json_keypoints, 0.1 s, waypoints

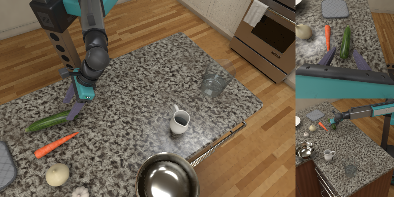R 292 -720 70, -47 -41 -78, -66 75 0, 73. Camera 688 -953 683, -15 52 -84, 95 31 2
{"arm": {"points": [348.0, -670.5, 163.8, 322.7, -755.3, 70.2, 261.2, -685.1, 69.8]}}

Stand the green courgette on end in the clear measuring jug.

{"arm": {"points": [333.5, -679.1, 141.2, 309.8, -765.7, 48.9, 246.4, -697.1, 48.1]}}
